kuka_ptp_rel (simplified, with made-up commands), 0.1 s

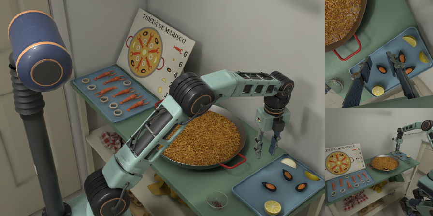R joints 13 39 10 73 -6 68 -73, 616 -68 888, 0 0 -100, 94 -33 0, 43. Torso joints 230. Base. Camera -303 -703 1898, 47 63 -61, 80 -60 0

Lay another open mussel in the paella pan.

PTP_REL {A1 1.20, A2 2.82, A3 -0.10, A4 -4.21, A5 -0.22, A6 1.37, A7 -2.23}
